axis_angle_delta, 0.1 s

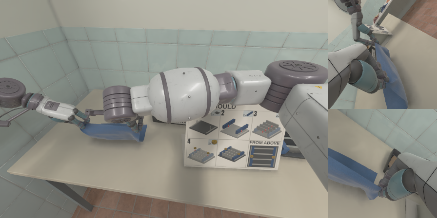R 580 169 157, 0 0 -100, 100 -2 0, 0, tips 18 52 154, 29 63 155, 6 62 155. L 582 423 153, 33 -18 -93, 3 98 -18, 0, tips 17 -50 153, 32 -58 154, 6 -64 156. Base. Head 6 40. Camera 210 8 590, 76 7 -64, 10 -100 0

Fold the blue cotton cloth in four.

right position: -1.6 -0.2 -1.7; rotation: -0.80 0.58 0.15 0.2; thumb: 0.7 3.0 -1.3; index: -0.1 -2.1 -0.9; middle: 0.1 -1.0 -0.6
left position: -1.6 0.0 -1.7; rotation: 0.22 0.98 0.00 1.6; gripper: 0.1; thumb: 0.7 -2.8 -1.1; index: -0.4 1.5 -0.7; middle: 0.1 1.2 -0.6
base: 0.0 0.0 0.0
